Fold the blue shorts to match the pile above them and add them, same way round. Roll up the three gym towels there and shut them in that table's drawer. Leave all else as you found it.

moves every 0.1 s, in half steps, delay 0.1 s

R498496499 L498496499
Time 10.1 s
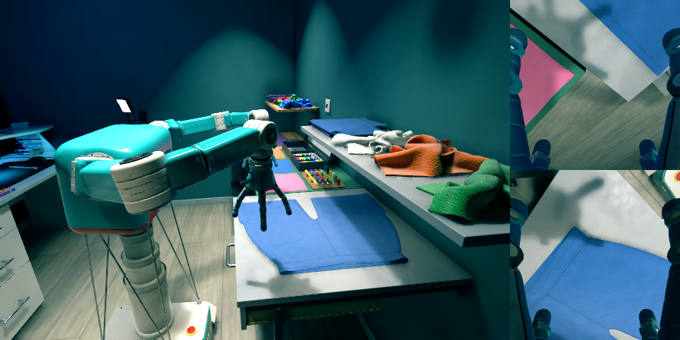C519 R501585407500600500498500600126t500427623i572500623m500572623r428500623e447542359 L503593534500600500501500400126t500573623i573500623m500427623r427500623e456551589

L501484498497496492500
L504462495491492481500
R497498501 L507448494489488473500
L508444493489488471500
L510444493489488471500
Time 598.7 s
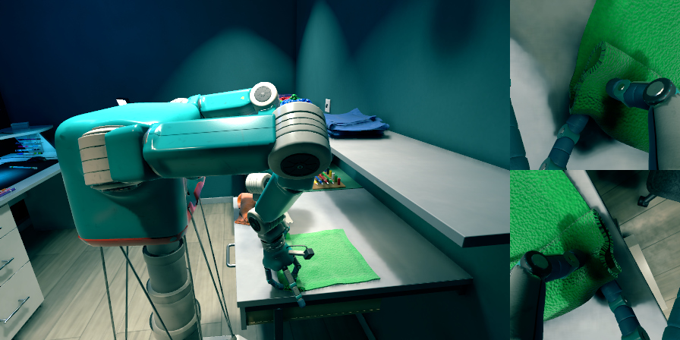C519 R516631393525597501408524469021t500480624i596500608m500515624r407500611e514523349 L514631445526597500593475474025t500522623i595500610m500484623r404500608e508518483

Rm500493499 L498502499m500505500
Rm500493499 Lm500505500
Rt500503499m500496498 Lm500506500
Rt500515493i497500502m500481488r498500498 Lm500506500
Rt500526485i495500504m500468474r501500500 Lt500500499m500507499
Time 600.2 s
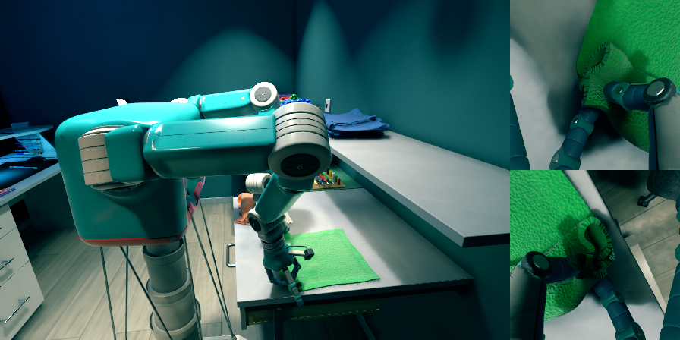C519 R516632393525597501408524469006t500484622i580500620m500503619r418500619e514523349 L514631445526597500593475474007t500519621i588500615m500499623r409500613e508518483

L499502502t500475485i494500504r506500504
Ri498500501 Li497500502r506500504
Li497500502r506500503
Lr506500503
L497502501r506500503
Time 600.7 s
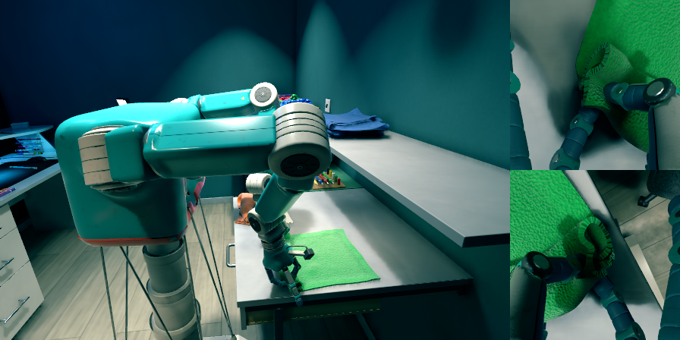C519 R516632393525597501408524469006t500484622i576500622m500503619r420500620e514523349 L514632445526597500593475474007t500519621i583500619m500499623r418500619e508518483

Li500500499r506500503
Li501500499
Li499500500
Li496500502
hold
R496500498 L496500503i496500502
R488490497 L487488500501498503500i497500501
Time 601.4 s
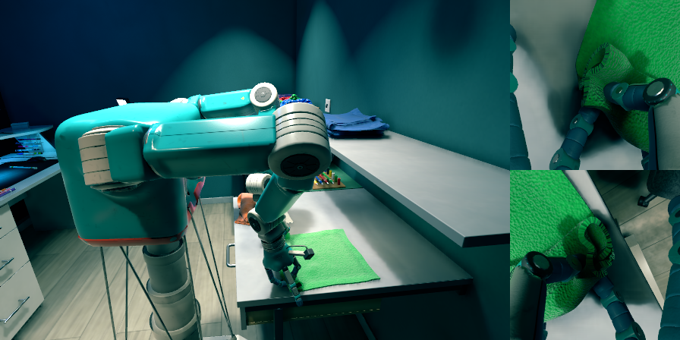C519 R516632393525597501408524469006t500484622i576500622m500503619r420500620e514524349 L514632445526597500593475474007t500519621i579500620m500499623r424500622e508519483

R478476494 L476476500501496503500
R472468494499498502500 L472468498501496503500i498500501
R472468494 L472470498501496503500
R467484496499500502500 L465486499501496503500e497490492
R457506498 L455506501501498503500e501510489
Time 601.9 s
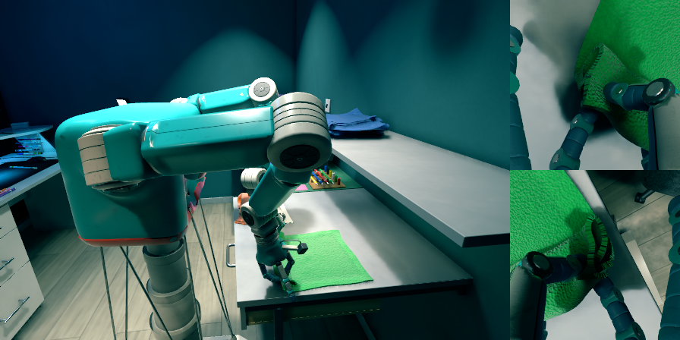C519 R511626392524597501408523468006t500485622i576500622m500503620r420500620e513519347 L509626445524597501594477476006t500518621i576500622m500499623r425500622e507514483

R452516499501500503500 L453514502e502522490
R456514499500500504500 L457514502500500504500e503524495
R476502500499500513500 L475504502499500513500e501502503
R498490499498500519500 L497490501500500520500e498482508
R510484498498500523500 L510484502500498524500e499474517
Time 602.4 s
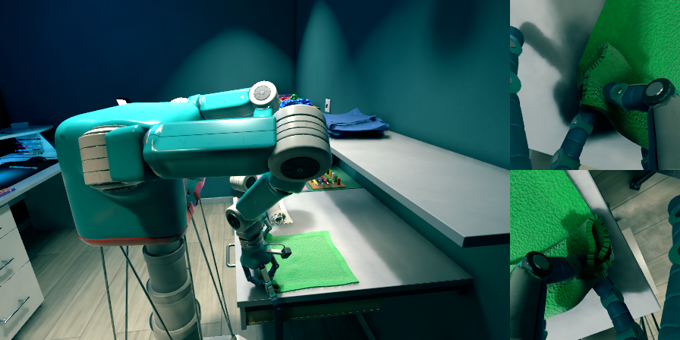C519 R501629392519598501407518468006t500485622i576500622m500504620r420500620e514523348 L498629445519598501595482476006t500518621i575500622m500498623r425500622e507517481

R512484499497500525500 L513484501500498524500e500478520
R515486500498500528500t500526482e496476498 L516486503498498528500m500536461e503494528
R520488500498500532500e497496483 L522488504497500530500
R524490500498500532500e499510479 L525490503498500532500
R523492502498500532500m500469470e500522476 L523492502497500534500
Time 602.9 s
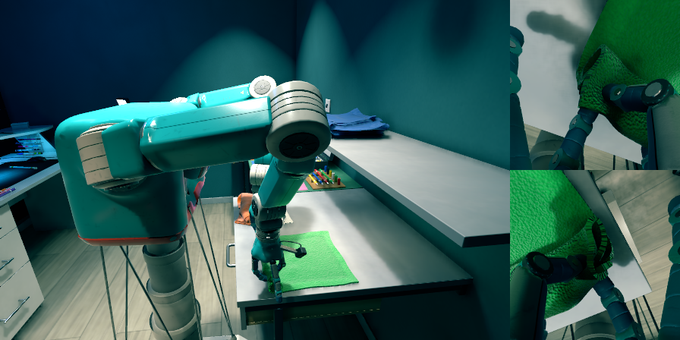C519 R504626392494600499406494468006t500485622i576500622m500504620r420500620e512516348 L501626445494600500597506477006t500517620i575500622m500497624r425500622e508514488

R522494501498500532500e502536481 L522494504498500532500t500478486
R522496501498500532500 L522498504499500530500m500537460
R522498501499500530500 L522498504499498530500
R522498501499500530500 L524500505499498530500
R522500501500500529500m500468469 L522502504498500528500
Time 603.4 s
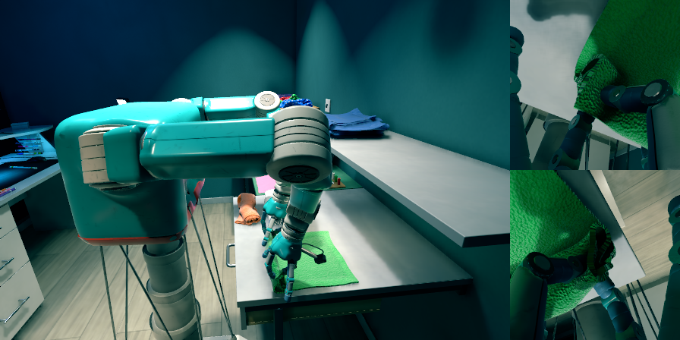C519 R509625393465594498412466468006t500486621i576500622m500505621r420500620e513525343 L507625445465594499591534477006t500515619i575500622m500496624r425500622e510528499

R522504501499500526500 L521504503499500526500
R522506501497500525500 L522504504499500526500m500538459
R522506501498500523500 L522506504499500526500
R525510503499500526500 L526510506499500526500t500481488
R526512501499500526500m500467468 L526512506500500524500
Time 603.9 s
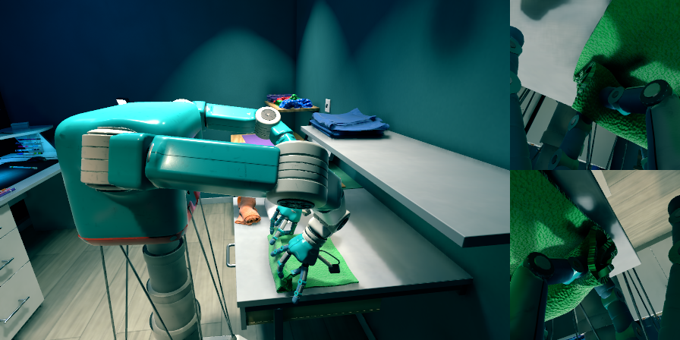C519 R515626393442582497423445469005t500487621i576500622m500505621r420500620e513538347 L512626446442581498579556476005t500514618i575500622m500495625r425500622e509542497

R515508500500500515500 L516508503500500515500
hold
hold
hold
R504496497499500488500t500523484m500467468 L504498502501498487500t500482489m500539459
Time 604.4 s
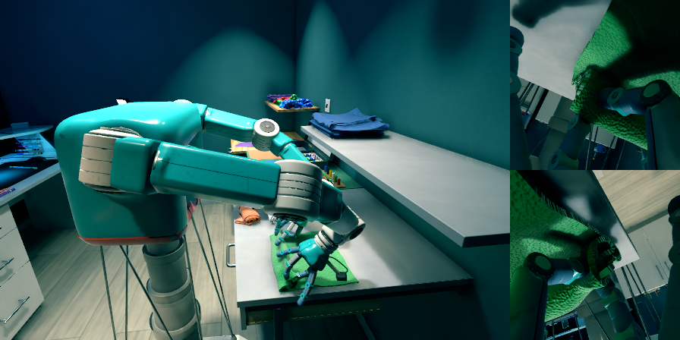C519 R518628394433574497430436469005t500487621i576500622m500506622r420500620e513546353 L516627446432574497572565475005t500513618i575500622m500495625r425500622e507550491

R505494498499500478500t500516490i505500497m500477480r496500498 L505496503502498477500t500489494i506500497m500528473r495500497
R507492499501500474500t500500499i514500492m500500496r489500492 L507494503502498472500t500502501i514500492m500502492r488500494
R508494497501500474500t500488502i514500491m500519501r488500492 L510494502502498472500t500512504i515500491m500481498r484500491
R511496496499500469500t500486502i511500492m500521502 L513494501501500470500t500514505i511500493m500478499r485500490
R512494499501500465500t500488501i505500496m500521502r492500493e502454486 L511494501503500466500t500512504i510500492m500478501r490500492
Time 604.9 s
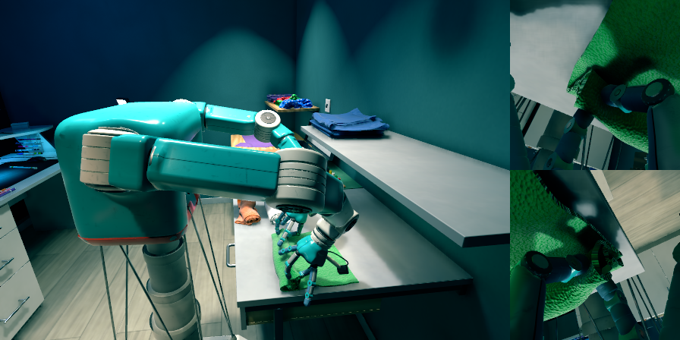C519 R520627393447585497420449469015t500482622i588500615m500511621r412500615e513539348 L518627446447585498583551477015t500518620i586500616m500490622r414500616e509542496

R510492502503500466500t500495501i505500496m500511501e501452489 L509494500501500465500t500505502m500489501r495500496
R509494500503500466500t500499500m500503500e500458491 L509494500501500465500t500499500m500497501r497500497
R509494500503500466500t500502500m500499500r498500498e498456495 L509492500502500468500t500498499m500501500
R507492499502500468500i503500497m500498500r498500498 L507492499502500468500t500497499r499500499
R506490501502500468500t500501500i503500497r498500498 L505490498500500467500t500493498i499500501m500507498r500500499
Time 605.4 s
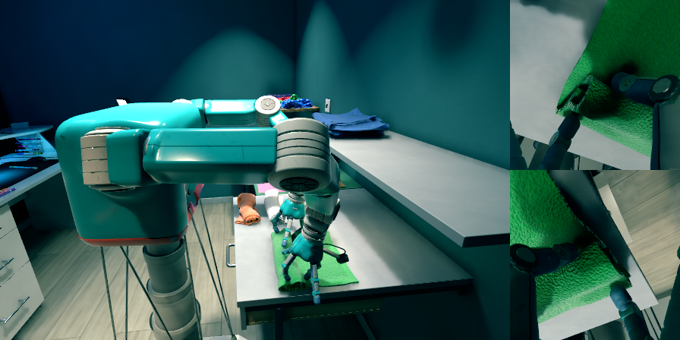C519 R524627393477597498408477468043t500472623i593500611m500528623r407500612e513527345 L522627447477597499595523477042t500527623i596500609m500472623r405500610e510529498

R504494500500500471500r496500496 L503492499500500471500t500501500i501500500m500501500r497500497
R504492502501500483500i502500498 L504492500501500483500t500502501
R500496500501500494500 Lt500503501r497500497
Lr497500497
Ri502500498
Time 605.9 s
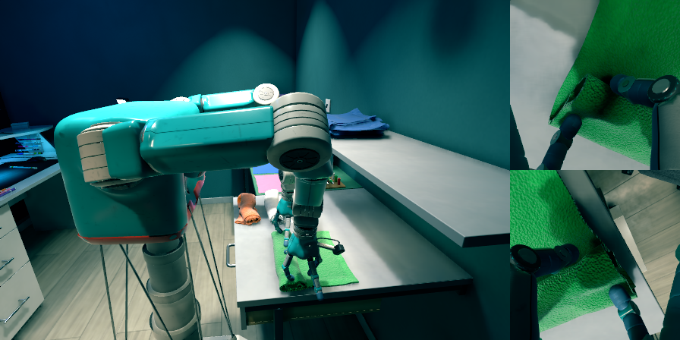C519 R526626393497600499405497468040t500473623i593500612m500527623r408500612e513520346 L524626447497600500597503477039t500526623i596500609m500474623r406500611e509520494

R497496501
Ri502500498
Ri502500498 L496498498
R497496501i502500498
hold
L497496501
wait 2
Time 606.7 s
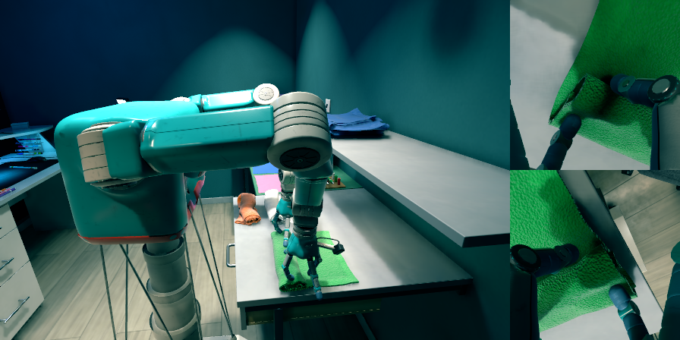C519 R526625393497600499405497468040t500473623i590500614m500527623r408500612e513519347 L524626446497600500597503477040t500526623i595500610m500473623r407500611e509520494

R496474500500500485500 L496472500500500487500e492458479
R489454499502500472500 L489452499502500472500e482418463
R468464498503500470500e491454505 L468460498503500470500e479428455
R450486499502500472500e497492496 L450484499502500472500e485460457
R445498501501500474500e503516495 L445500501501500474500
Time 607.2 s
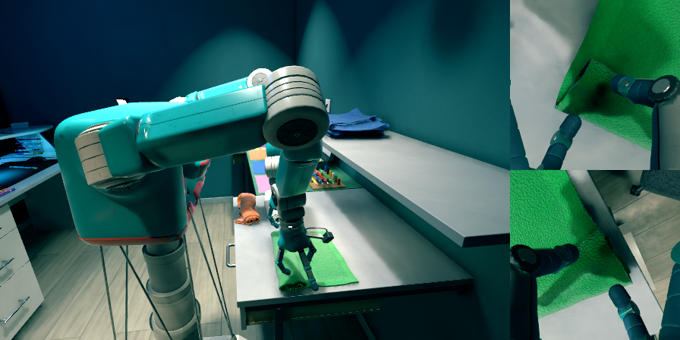C519 R522619393515599500406514468040t500473623i590500614m500527623r408500612e511511347 L519619446515599501596485477040t500526623i595500610m500473623r407500611e506507488

R451498501503500475500 L449500500500500476500
R468496503501500483500 L468496498500500485500
Le498500490
L500498500
hold
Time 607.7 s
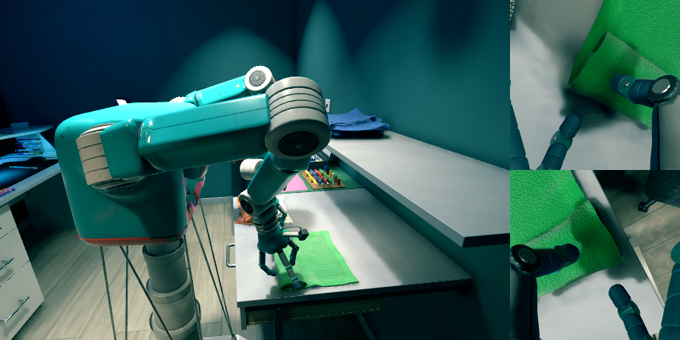C519 R514619394529596501410528468040t500473623i590500614m500527623r408500612e512514347 L512619446529596501593472477040t500526623i595500610m500473623r407500611e505505481

hold
hold
R500498500
hold
hold
R498498499
